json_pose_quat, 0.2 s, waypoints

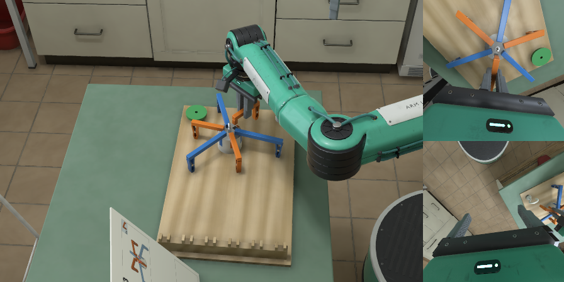R 497 20 1118, 0 0 -100, 0 100 0, 110. L 635 302 938, 1 2 -100, 92 -39 0, 11. Camera 193 1358 2032, 31 -62 -72, -90 -42 -3
{"right": {"position": [0.497, 0.020, 1.118], "rotation": [0.001, 0.000, -1.000, 0.001], "gripper": 0.110}, "left": {"position": [0.635, 0.302, 0.938], "rotation": [0.006, -0.834, -0.552, -0.008], "gripper": 0.011}}

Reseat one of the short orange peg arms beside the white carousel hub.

{"right": {"position": [0.498, 0.020, 1.118]}, "left": {"position": [0.635, 0.301, 0.930], "rotation": [0.002, -0.833, -0.553, -0.003], "gripper": 0.000}}
